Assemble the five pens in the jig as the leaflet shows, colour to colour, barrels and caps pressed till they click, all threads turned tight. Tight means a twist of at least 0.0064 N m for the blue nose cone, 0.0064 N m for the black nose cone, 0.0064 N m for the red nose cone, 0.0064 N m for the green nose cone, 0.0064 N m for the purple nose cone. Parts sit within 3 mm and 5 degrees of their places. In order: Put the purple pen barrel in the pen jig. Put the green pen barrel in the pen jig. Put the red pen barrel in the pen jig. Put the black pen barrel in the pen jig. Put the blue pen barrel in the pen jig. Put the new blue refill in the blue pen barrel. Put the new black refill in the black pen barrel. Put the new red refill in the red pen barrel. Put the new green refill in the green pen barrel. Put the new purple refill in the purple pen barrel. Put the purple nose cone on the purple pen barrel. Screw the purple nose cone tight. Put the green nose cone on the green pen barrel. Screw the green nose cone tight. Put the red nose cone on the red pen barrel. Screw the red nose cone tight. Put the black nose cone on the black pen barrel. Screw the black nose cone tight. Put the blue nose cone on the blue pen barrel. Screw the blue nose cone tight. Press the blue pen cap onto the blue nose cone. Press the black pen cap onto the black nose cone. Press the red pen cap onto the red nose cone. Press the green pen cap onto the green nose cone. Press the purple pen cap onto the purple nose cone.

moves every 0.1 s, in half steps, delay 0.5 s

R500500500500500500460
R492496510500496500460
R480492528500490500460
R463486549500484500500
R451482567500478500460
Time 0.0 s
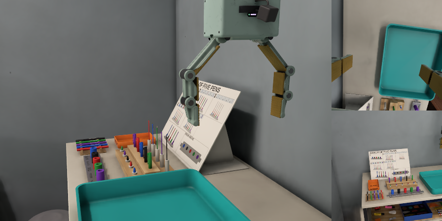C513 R537542405500600500404500470176e453383369

R441480577500474500460
R439480580500472500460
R438478583501472502460
R439480585501472502460
R439486585502472503460
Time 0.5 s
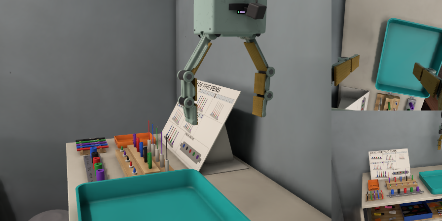C513 R531540413500600500408500462142e450382372

R438490583502472503460
R438492583502472503460
R438496586502470503469
R438504586502470503500
R438508583504472502500
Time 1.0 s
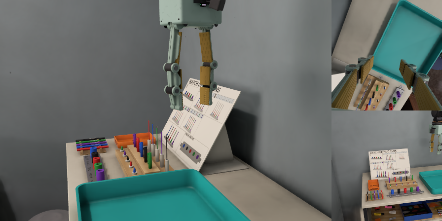C513 R514535436501600499421500438070e438378382

R438512583503472501500
R438514583501472502500
R439520585502472503500
R438522583504472502500
R438522583504472502500
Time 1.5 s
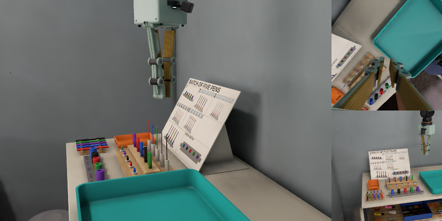C513 R497534459501600499441499419017e429378393

R438522583504472502500
R440522582504472502500
R440522582504472502500
R439522585503472501500
R438522583503472501500
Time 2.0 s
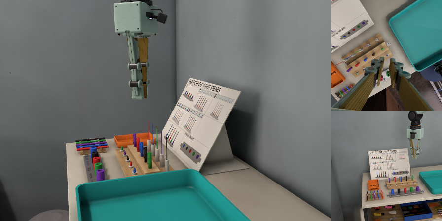C513 R480539482501600499465499406017e423382407

R438524583504472502500
R441526581504472502500
R441532581504474502500
R440536579503478501500
R444542577503480501500
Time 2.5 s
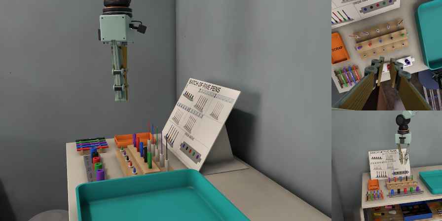C513 R463544505501600499492499400017e416389422

R445548576504482502500
R447554575504486502500
R448558574506488501500
R451562570504490499500
R453566566503492501500
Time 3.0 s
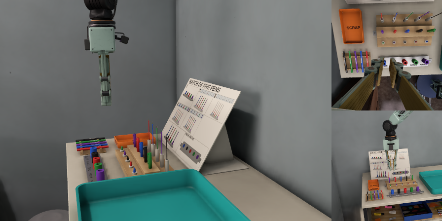C513 R446552528501600498516498401017e409400438

R455570562
R461570556506498501500
R470558542
R481542530
R490522517
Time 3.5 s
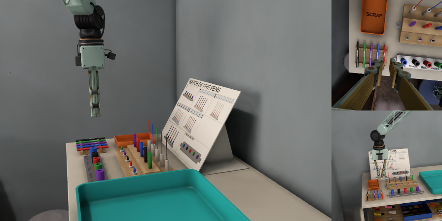C513 R432568548500600498529498404017e403415454

hold
hold
hold
R503504501
R503518501
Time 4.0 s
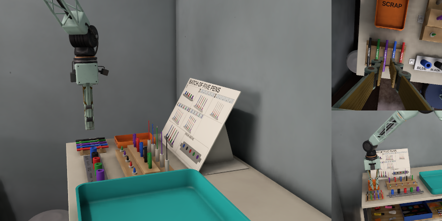C513 R423583560500600499530499405017e399430466

R502532503
R503546505
R504550502
R503550501500498500500
R501544502
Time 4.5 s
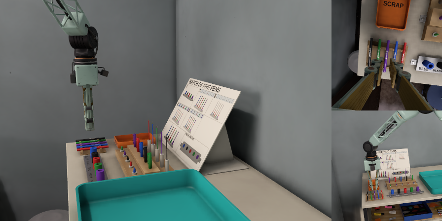C513 R423584560500600500530500405017e399431466

R500532500
R500522500
R500508500
hold
hold
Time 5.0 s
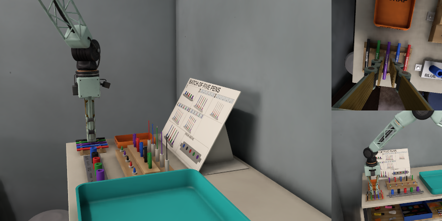C513 R424596561500600499531500405017e400438471

R500500500500500500483
hold
hold
hold
hold
hold
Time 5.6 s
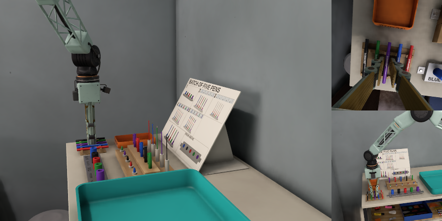C513 R424600561500600500531500405017e401441472

R500478500502500499500
R503454493502500496500
R507440468504500485500
R513448445506500474500
R517452436507500468500
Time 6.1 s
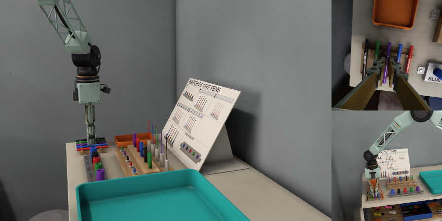C513 R424600561500600500531500405008e401441472

R518458434506502467500
R516468438505502468500
R513472445504500471500
R513476448503500472500
R514480449504502473500
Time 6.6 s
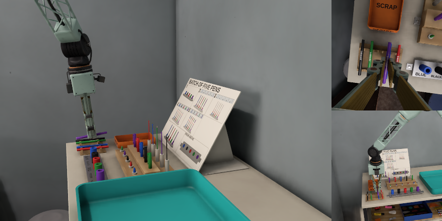C513 R426588553512599506531502405008e397427465

R515484451505502472500
R513488452505502472500
R512492451505502472500
R516492445505502472500
R517494443507500471500
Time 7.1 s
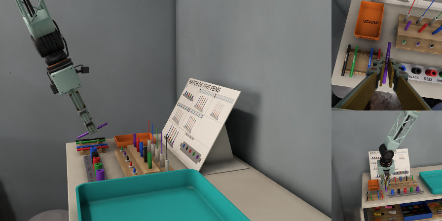C513 R430580537537592513531501405008e387410455

R517498436508502466500
R519500429510502462500
R519500429509502460500
R521498428509502460500
R521500428509504460500
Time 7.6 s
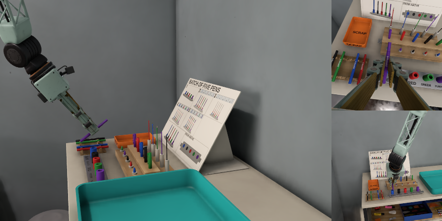C513 R434577523557580520531501405008e379405451

R521498428511504459500
R520498426511504459500
R520498426512504458500
R520498426512504458500
R520500426512504458500
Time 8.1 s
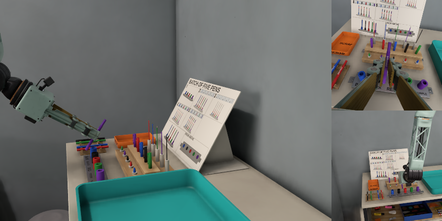C513 R439576503579555527532501405008e372412458

R518500430511502459500
R516502441511502463500
R511514459508504473500
R504524478503502483500
R503520491502502492500
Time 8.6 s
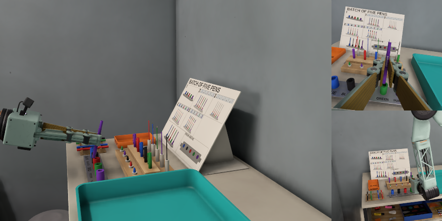C513 R444575483592524531532501405008e367435474

hold
R500500500
hold
hold
R499508498
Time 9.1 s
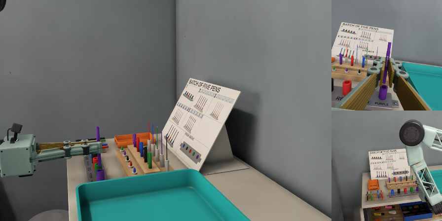C513 R447578472595501531531500405008e368466487

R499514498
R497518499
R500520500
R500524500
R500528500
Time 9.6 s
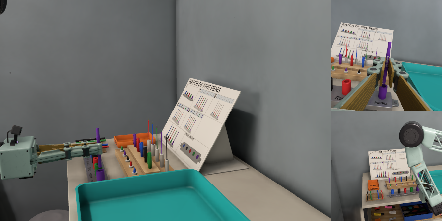C513 R447579471595500531531500405008e368468487

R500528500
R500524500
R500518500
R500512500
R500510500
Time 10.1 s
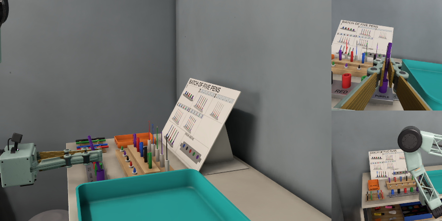C513 R447584471595500531531500405008e368474489

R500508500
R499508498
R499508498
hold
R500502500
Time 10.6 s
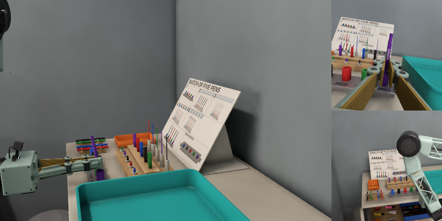C513 R447590471595500531531500405008e368481490

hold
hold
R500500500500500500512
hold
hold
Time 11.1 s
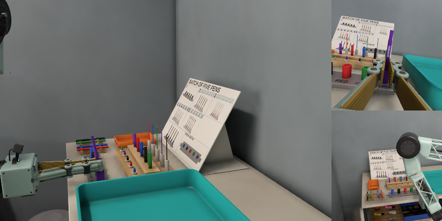C513 R447591471595500531531500405008e368483491

hold
hold
hold
hold
R482488495
R467476491499500503500
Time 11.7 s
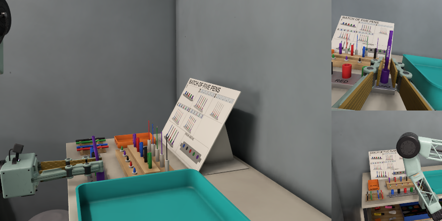C513 R447591471595500531531500405020e368483491

R464470490497500509500
R474470491494502519500
R487474495490502528500
R496480498488502532500
R502482499489502534500
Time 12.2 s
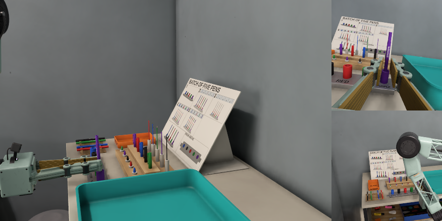C513 R445590470595500531531500405020e366482491

R500482500489502534500
R500482500489502534500
R500484500489500534500
R500482500489500534500
R500482500489500534500
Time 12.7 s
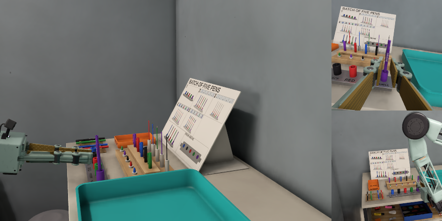C513 R440583469593523530531500405020e360456483

R500482500489500537500
R500480500488500539500
R500480500488500539500
R499480498488500539500
R500480500488500539500
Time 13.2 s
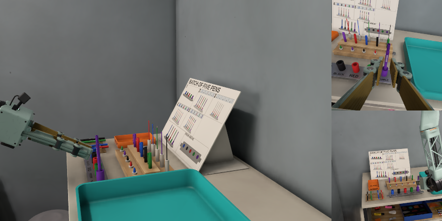C513 R440578469582551526531500405020e370422465

R502480499489500537500
R500482500489500534500
R500486500493500529500
R501490502496500522500
R501492502495500518500
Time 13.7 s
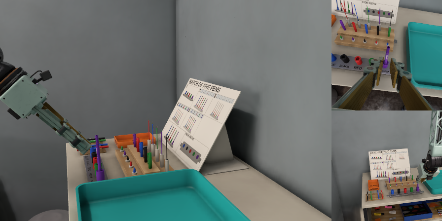C513 R439573468561577519530499405020e383393439

R500494500496500515500
R500494500496500515500
R500494500496500515500
R500492500497500514500
R501492497496498512500
